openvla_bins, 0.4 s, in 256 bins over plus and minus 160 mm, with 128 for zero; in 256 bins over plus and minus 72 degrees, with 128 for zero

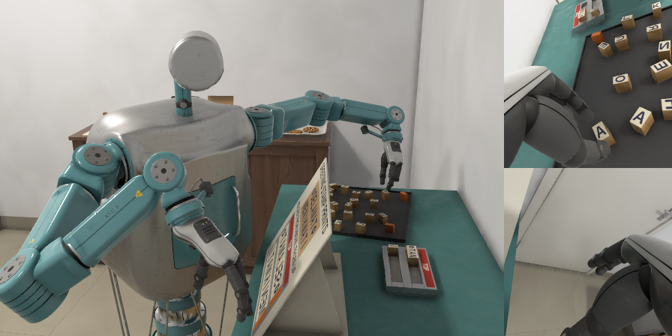R -52 213 847, 3 95 32, 71 21 -68, 96, tips 15 -12 123, 21 106 124, 4 106 125. L 434 50 1652, -18 94 29, -19 -32 93, 18, tips 15 -24 124, 15 -70 125, 6 -44 74. Base. Camera 650, -3 -95 -32

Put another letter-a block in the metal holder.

128 128 128 128 128 128 255 128 128 128 128 128 128 128 128 128 128 143 127 127 129 128 46 128 128 128 128 128 128 128 128 128 128 128 128
